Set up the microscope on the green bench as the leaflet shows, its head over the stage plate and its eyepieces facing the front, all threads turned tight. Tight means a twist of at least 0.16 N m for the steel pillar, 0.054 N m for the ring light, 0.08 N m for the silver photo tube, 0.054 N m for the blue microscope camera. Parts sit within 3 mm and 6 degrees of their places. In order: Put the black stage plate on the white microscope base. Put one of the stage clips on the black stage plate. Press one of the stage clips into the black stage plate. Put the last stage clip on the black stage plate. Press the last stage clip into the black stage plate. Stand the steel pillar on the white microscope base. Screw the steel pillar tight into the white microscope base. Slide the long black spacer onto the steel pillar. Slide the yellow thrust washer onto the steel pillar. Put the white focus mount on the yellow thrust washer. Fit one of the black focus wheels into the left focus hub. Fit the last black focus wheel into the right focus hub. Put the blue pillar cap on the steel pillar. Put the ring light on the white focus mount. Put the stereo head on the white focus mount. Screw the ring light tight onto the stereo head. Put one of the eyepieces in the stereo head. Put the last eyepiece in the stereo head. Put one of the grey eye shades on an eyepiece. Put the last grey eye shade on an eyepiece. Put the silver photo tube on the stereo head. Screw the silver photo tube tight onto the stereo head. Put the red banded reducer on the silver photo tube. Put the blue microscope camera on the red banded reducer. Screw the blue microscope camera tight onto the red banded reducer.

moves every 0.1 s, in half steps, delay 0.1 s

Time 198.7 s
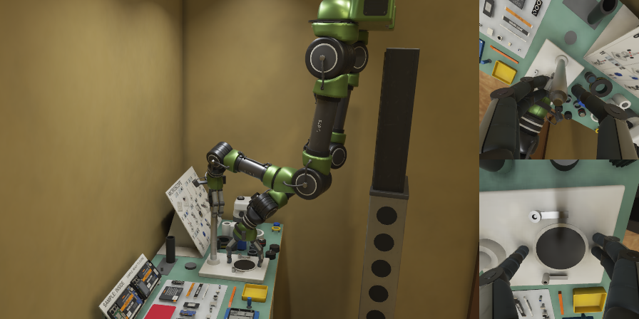C513 R512695642500600499599499487098t500443646i512558647m488558647e593598682 L483647646502600497447504585038t500528645i512473646m488473647e563599588

L499498502499444502500
L500500500500468500500
hold
hold
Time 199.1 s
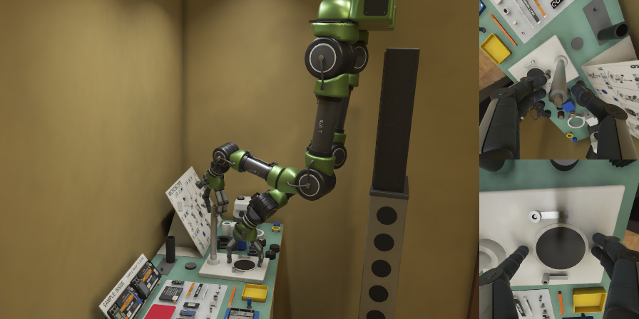C513 R512695642500600499599499487098t500443646i512558647m488558647e593598682 L482647646502600497432504573038t500528645i512473646m488473647e565599587

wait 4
L502502501
hold
hold
hold
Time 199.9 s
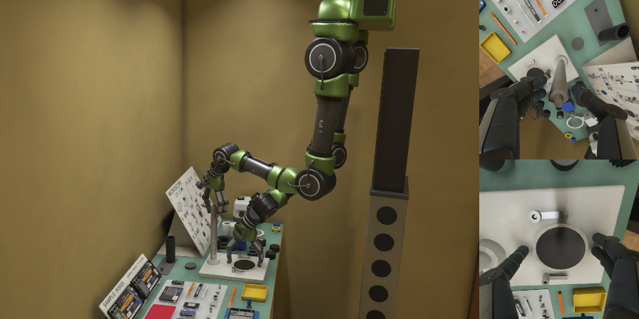C513 R512695642500600499599499487098t500443646i512558647m488558647e593598682 L483647646502600497432504573037t500527645i512474646m488473647e565599587

Lt500496500i500504500m500504500
Lt500495500i500505500m500505500
L500500500
Lt500495500i500505500m500505500
Lt500495500i500505500m500505500
Lt500495500m500505500
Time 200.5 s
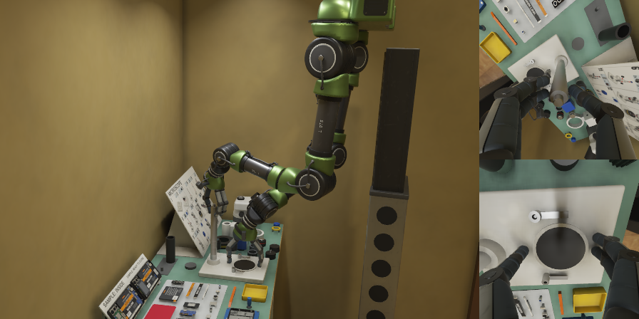C513 R512695642500600499599499487098t500443646i512558647m488558647e593598682 L482647646502600497432504573024t500521645i512480646m488480647e565599587

Lt500495500i500505500m500505500
Lt500501500i500505500m500505500
Lm500505500
Li500499500m500505500
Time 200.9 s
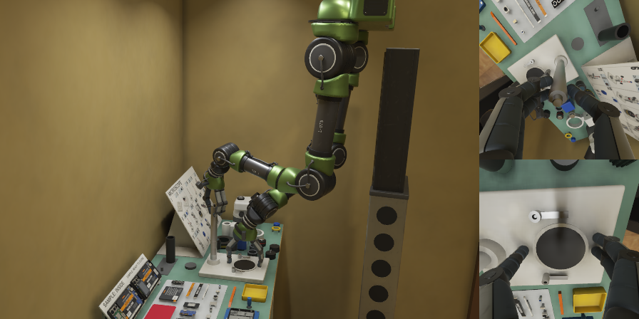C513 R512695642500600499599499487098t500443646i512558647m488558647e593598682 L482647646502600497432504573019t500521646i512484647m488485647e565599587

Li500499500m500505500
L500500500t500493498i500505498m500504498
Lt500483493i500513495m500510495
Lm500510495
L500500500500502500500t500483493i500513495m500512495
L500498500500516500500t500481492i500516494m500514494
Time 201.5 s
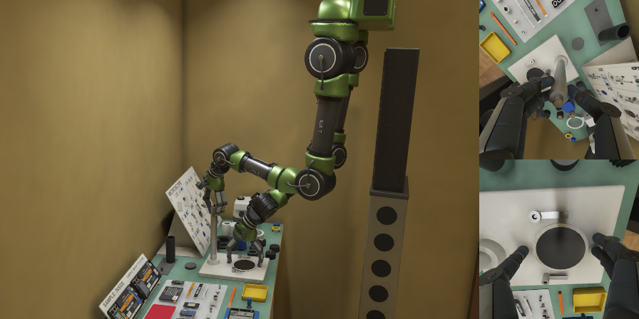C513 R512695642500600499599499487098t500443646i512558647m488558647e593598682 L482647646503600497432504573015t500518644i512485646m488487646e565599587

L502498501500532500500t500480491i500517493m500516493
L502498501500550500500t500478491i500518493m500517493
L502498501500560500500t500476488i500520491m500518491
L502498501500570500500t500473486i500522490m500520490
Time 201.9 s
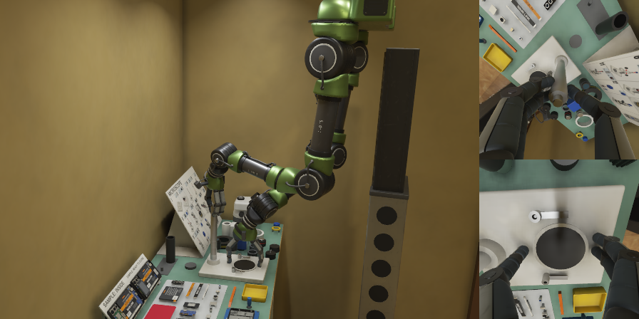C513 R512695642500600499599499487098t500443646i512558647m488558647e593598682 L483647646502600496451504587014t500518644i512485646m488488646e563599588

L502498501500578500500t500472485i500524489m500521489
L502498501500584500500
L502498501502588501500t500473486m500520490
L502498501502588501500
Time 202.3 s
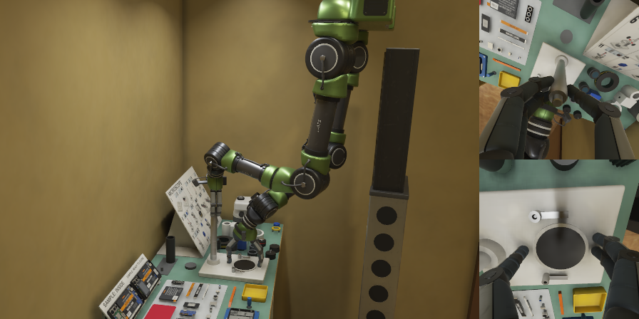C513 R512695642500600499599499487098t500443646i512558647m488558647e593598682 L483647646500600496501504600013t500517644i512484646m488490645e559599590

L500498500501588498500
L498498499501580498500i500527488m500517492
L498498501501574498500
L498498501500564500500t500475487i500529486m500512493
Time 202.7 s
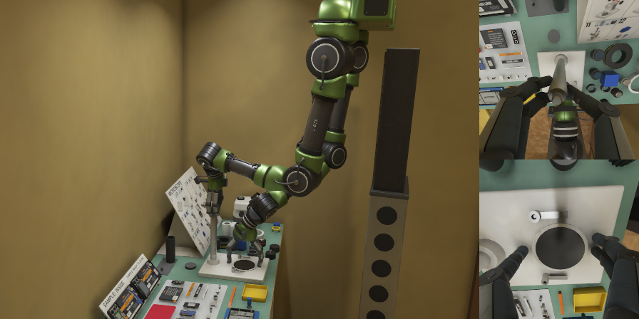C513 R512695642501600499599499487098t500442646i512558647m488557647e592598682 L484647645499600496540504591010t500516643i512482647m488495644e554598592

L498496501500556500500i500530485m500510494
L495498503500538500500i500532484m500507496
L495496503
L497496503500508500500t500476488i500533484m500503499
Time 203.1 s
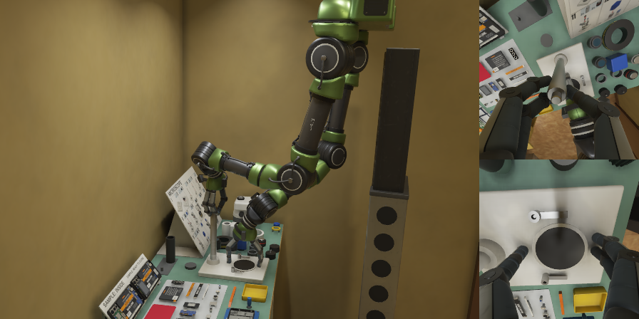C513 R512695642501600499599499486098t500442646i512557647m488557647e592598682 L483647645498600497562504578007t500515643i512481647m488499642e550597594

hold
hold
R505508504 L500498500t500482492i500526489m500502499
R504496501500500500500 L502500499500500500500t500494498i500510497m500501500
R502478501 Lt500501500i500499500m500499500
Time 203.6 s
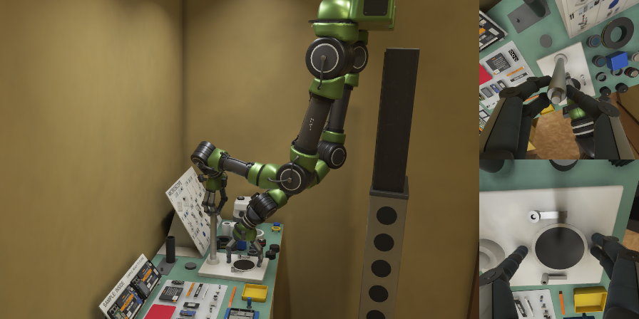C513 R512695642501600499599499486098t500441646i512557647m488557647e592598682 L483647646498600497562504578008t500515643i512481647m488499642e550597594

R501454502499500502500m500502500 L502496499t500502500i500498500m500498500
R505430512499508504500t500499500i500501500 L502480499t500503500i500497500m500496500
R511420526497520503500 L502458499t500504500i500497500m500495500
R520418554494544507500m500501499 L502436501499498502500t500514501i500490499m500475503
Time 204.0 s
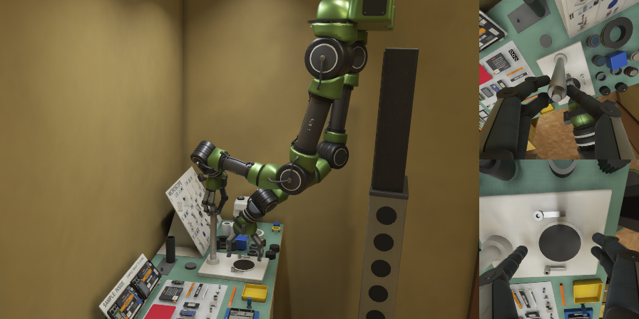C513 R512685644500600499598500482101t500441646i512559647m488558647e598599685 L484645645498600497563504578015t500518643i512477648m488496642e550597594

R528424577493564510500 L499428502501500504500t500515502i500490499m500467503
R535440595492578514500 L489438509501508519500t500511501m500470502
R537456600492582519500 L476458518500520535500t500505501m500488501
R539470603492584521500 L460482524498536551500i500499500m500499501
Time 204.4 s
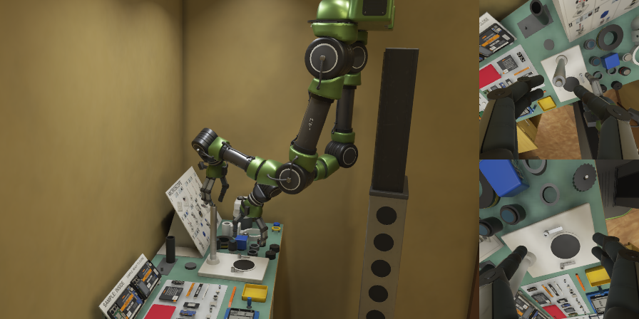C513 R517674660490599495580505440101t500440646i512559647m488559646e609599693 L480634647485599498566511574049t500533645i512468647m488465646e550597594

R539480603493584523500 L448498527494548557500
R539488601495584526500 L439504524490558557500
R537494600495584526500 L435506523486566554500
R538496599495584526500 L434506518484570549500
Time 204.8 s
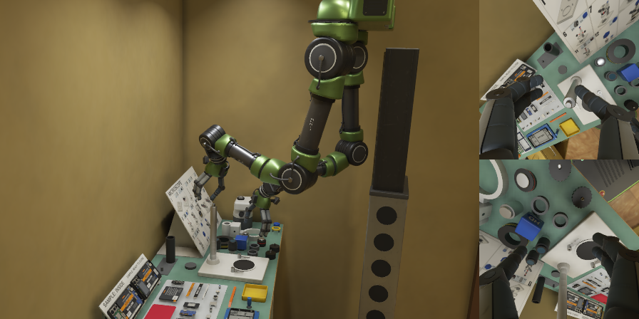C513 R523671675476597499546510412101t500440646i512559647m488559646e619598697 L471634651457590502578535552048t500533645i512468647m488468646e552597595

R540498599495582526500 L437506515481572544500
R540500597496582528500 L441508508478574541500
R542502598498582529500 L446510505478574539500
R542502598498582529500 L452512501477576537500
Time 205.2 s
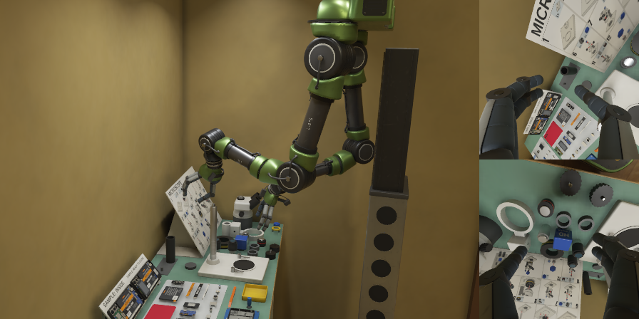C513 R530671695462591513492510401101t500440646i512559647m488559646e627596698 L459635654438577517578562506048t500533645i512468647m488468646e551597596

R542504598497582530500 L455514497477576537500
R542506598497582530500 L459518492475576536500
R542510598500582529500 L463520491475576534500
R542514598500582529500 L468522489473576534500
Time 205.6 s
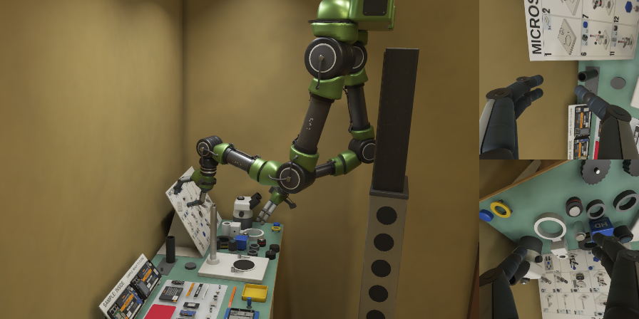C513 R536672710457585529451504413101t500440646i512559647m488559646e631595695 L452638653435568533561573470048t500533645i512468647m488468646e551597595

R544522598500582529500 L470522487473576534500
R544534598502582528500 L472524488472576533500
R542546598503582526500 L474524488472574533500
R540560593506578523500 L476526489470574533500
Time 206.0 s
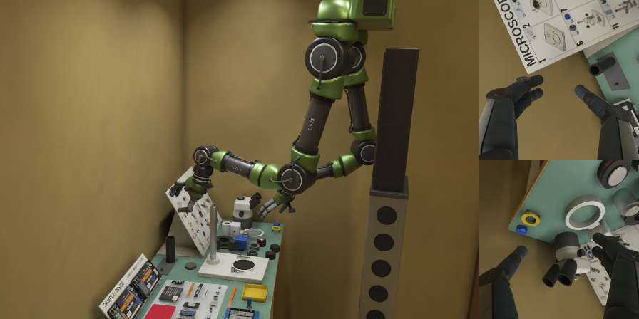C513 R543677727462578549416493446101t500440646i512559647m488559646e628596689 L447642652441562551526575438048t500533645i512468647m488468646e551597594

R536570583505570520500 L481530488469574535500
R527568558504548514500 L482532489467574536500
R516560532502528509500 L486534490467572536500
R507538510 L490534491466570538500
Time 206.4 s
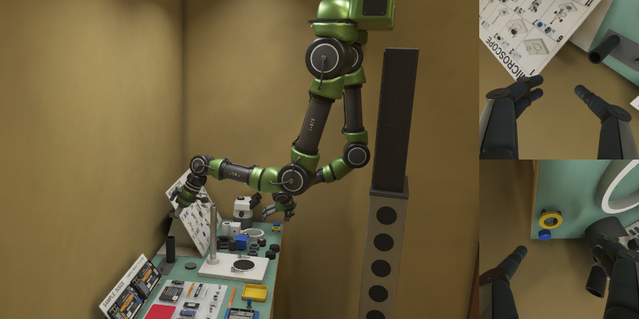C513 R548689739473574562404485475101t500440646i512559647m488559646e618598686 L443647651453562563481562424048t500533645i512468647m488468646e551597593

L492536493466570538500
R502504499 L493538494464570537500
L492540498464568537500
L494544500462568539500
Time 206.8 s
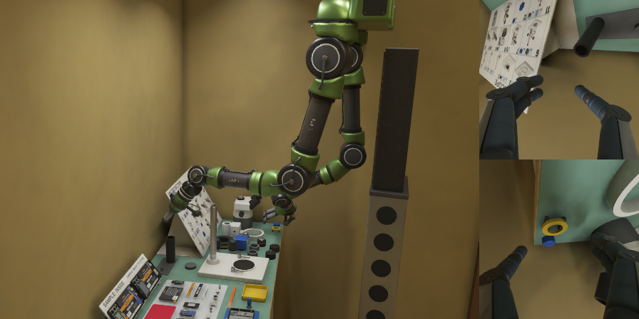C513 R549691739473574562404485477101t500440646i512559647m488559646e617598687 L442655650468568566435535433048t500533645i512468647m488468646e550597592

L493548504462566539500
L493552508462562539500
L495556511467554536500
L497556510476538526500
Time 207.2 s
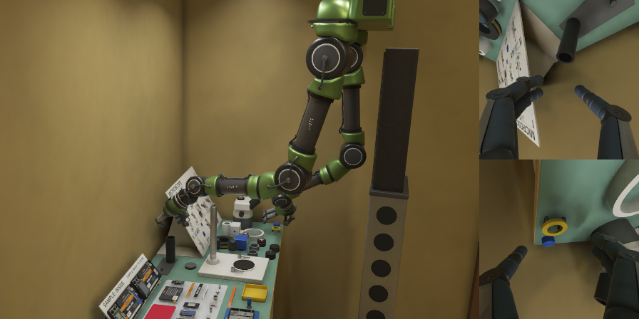C513 R549691739473574562404485477101t500440646i512559647m488559646e616598687 L440664652475575561410505457048t500533645i512468647m488468646e547596593

L500552506485522514500
L501536502
L502518501
hold
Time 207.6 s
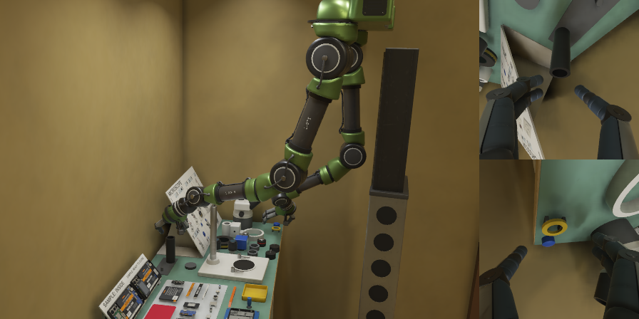C513 R549691739473574562404485477101t500440646i512559647m488559646e617598687 L440670652476577559407500462048t500533645i512468647m488468646e544595595

hold
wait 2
Rt500503499i500497499m500495500 L502516499
Rt500511499i500490499m500487500 L500534500
Rt500511500i500489500 L500548500
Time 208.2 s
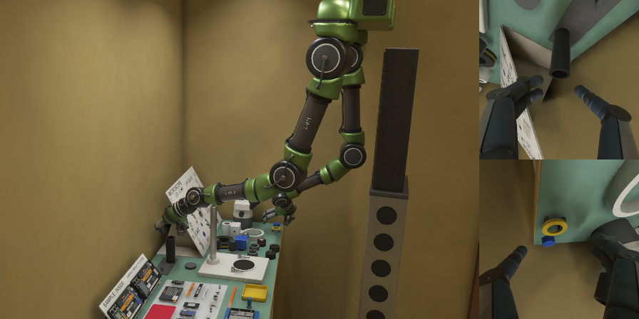C513 R549691739473574562404485477097t500442646i512557647m488556646e617598687 L440672652476577559407500462048t500533645i512468647m488468646e543595595

Rt500512500i500488500m500487500 L500550500
Rt500513500i500487500m500487500 L500548500
Rt500512500i500488500m500488500 L502544499
Rt500511500i500488500m500490500 L502528499
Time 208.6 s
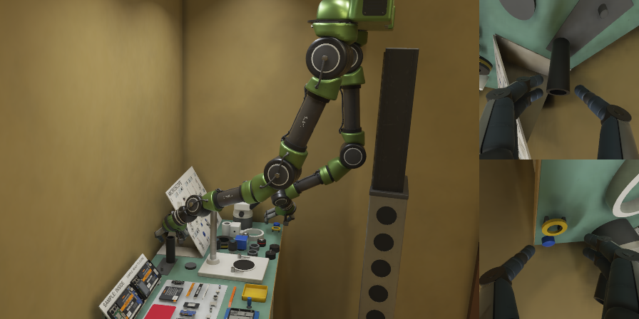C513 R549691739473574562404485477066t500458645i512542646m488540646e617598687 L440680652476577559407500462048t500533645i512468647m488468646e538593597

Rt500509499i500493500m500493500
Rt500502500i500498500m500498500
Rt500508499i500493499m500494499
Rt500520495i500484497m500484497
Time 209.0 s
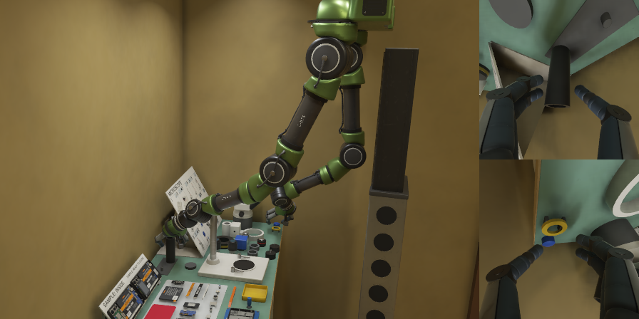C513 R549691739473574562404485477048t500467645i512533646m488532646e617598687 L440683652476577559407500462048t500533645i512468647m488468646e537593598

Rt500505500i500496500m500496500
Rt500493501i500504501m500504501
Rt500488503
hold
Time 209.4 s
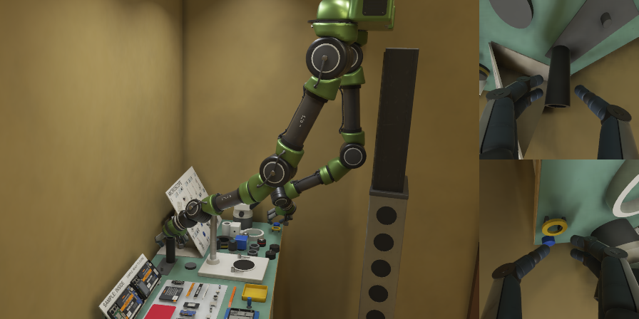C513 R549691739473574562404485477040t500471645i512529646m488528646e617598687 L440683652476577559407500462048t500533645i512468647m488468646e537593598

hold
hold
Lt500496500i500504500m500504500
Lt500495500i500505500m500505500
Lt500495500i500505500
